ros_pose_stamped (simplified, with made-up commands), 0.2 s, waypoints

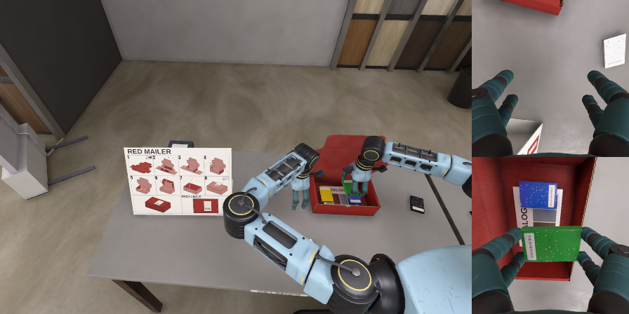R 513 1 135, 0 0 -100, -100 0 0, 68, tips 19 -41 131, 19 44 131, -19 44 131, -19 -41 131. L 469 238 151, -1 0 -100, -99 -14 1, 92, tips 19 54 131, 19 -54 131, -19 -54 131, -19 53 131. Base. Camera -66 457 986, 66 0 -75, -1 -100 -1
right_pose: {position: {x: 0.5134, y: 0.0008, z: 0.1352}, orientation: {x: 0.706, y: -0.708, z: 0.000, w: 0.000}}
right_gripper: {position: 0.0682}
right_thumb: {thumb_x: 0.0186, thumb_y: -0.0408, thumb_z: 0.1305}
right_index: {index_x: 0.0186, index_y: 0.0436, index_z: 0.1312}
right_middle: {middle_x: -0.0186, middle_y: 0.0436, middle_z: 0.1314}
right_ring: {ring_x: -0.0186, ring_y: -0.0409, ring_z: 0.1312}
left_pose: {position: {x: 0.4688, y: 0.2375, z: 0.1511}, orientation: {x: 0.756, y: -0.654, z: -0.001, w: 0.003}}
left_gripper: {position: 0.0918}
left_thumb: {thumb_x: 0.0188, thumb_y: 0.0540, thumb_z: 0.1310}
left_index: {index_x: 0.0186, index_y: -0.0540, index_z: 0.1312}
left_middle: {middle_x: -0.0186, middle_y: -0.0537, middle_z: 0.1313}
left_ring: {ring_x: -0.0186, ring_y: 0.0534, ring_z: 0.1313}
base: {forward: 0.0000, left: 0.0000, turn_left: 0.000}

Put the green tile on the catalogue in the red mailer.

right_pose: {position: {x: 0.5132, y: 0.0002, z: 0.1355}, orientation: {x: 0.706, y: -0.709, z: 0.001, w: 0.000}}
right_gripper: {position: 0.0531}
right_thumb: {thumb_x: 0.0186, thumb_y: -0.0152, thumb_z: 0.1260}
right_index: {index_x: 0.0186, index_y: 0.0026, index_z: 0.1213}
right_middle: {middle_x: -0.0186, middle_y: 0.0021, middle_z: 0.1209}
right_ring: {ring_x: -0.0186, ring_y: -0.0029, ring_z: 0.1221}
left_pose: {position: {x: 0.4684, y: 0.2371, z: 0.1513}, orientation: {x: 0.756, y: -0.654, z: -0.001, w: 0.003}}
left_gripper: {position: 0.0915}
left_thumb: {thumb_x: 0.0187, thumb_y: 0.0539, thumb_z: 0.1310}
left_index: {index_x: 0.0186, index_y: -0.0542, index_z: 0.1312}
left_middle: {middle_x: -0.0186, middle_y: -0.0536, middle_z: 0.1313}
left_ring: {ring_x: -0.0186, ring_y: 0.0540, ring_z: 0.1311}
base: {forward: 0.0011, left: 0.0013, turn_left: -0.002}
